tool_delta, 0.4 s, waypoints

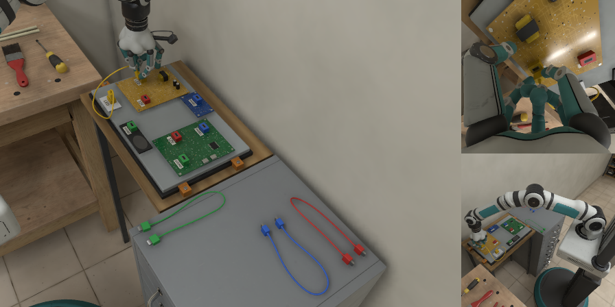R -225 781 1015, -7 100 -2, -77 -7 -63, 55, tips 0 -66 147, 17 0 148, -9 -15 108, 14 -19 85, -14 -3 147. Base. Camera 853, 5 74 67, 100 -6 0

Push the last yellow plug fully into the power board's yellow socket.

R499500490496501500502t500500500i486500494m497497489r499501508l513501493 B500500500
